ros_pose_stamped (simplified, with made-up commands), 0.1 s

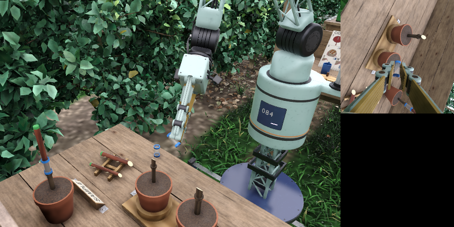R 754 -49 225, 70 28 -66, 59 30 75, 18. Base. Camera 1275 388 698, -64 -58 -51, -68 73 2
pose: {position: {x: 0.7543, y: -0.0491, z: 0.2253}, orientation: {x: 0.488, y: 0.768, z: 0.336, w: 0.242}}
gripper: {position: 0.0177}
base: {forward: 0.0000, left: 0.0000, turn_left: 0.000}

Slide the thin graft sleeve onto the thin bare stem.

pose: {position: {x: 0.7624, y: -0.0495, z: 0.2393}, orientation: {x: 0.386, y: 0.818, z: 0.322, w: 0.280}}
gripper: {position: 0.0143}
base: {forward: 0.0000, left: -0.0001, turn_left: 0.000}
